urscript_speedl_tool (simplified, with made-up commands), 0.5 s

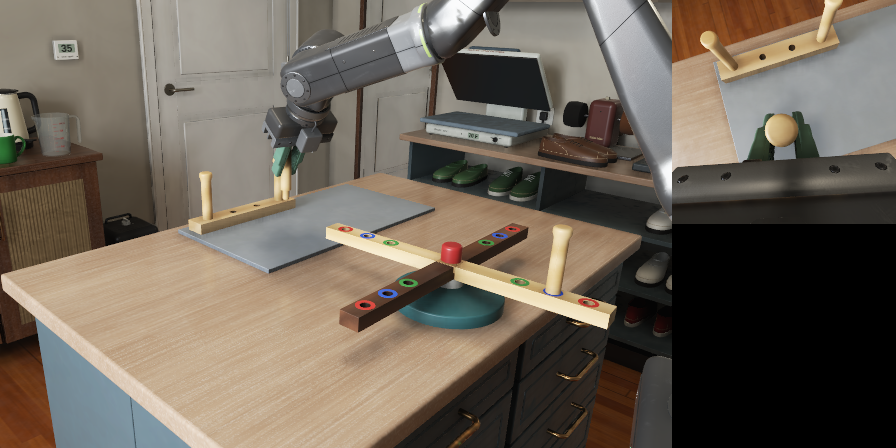R -83 252 1006, -30 85 44, 83 0 56, 18. Base. Camera 397, 1 33 94, 100 -3 0

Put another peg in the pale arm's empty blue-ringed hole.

speedl(in_tool([-0.192, 0.059, -0.113, -0.02, 0.00, 0.04]), a=5)
rq_move(255)
set_base([0.000, 0.000, 0.000])
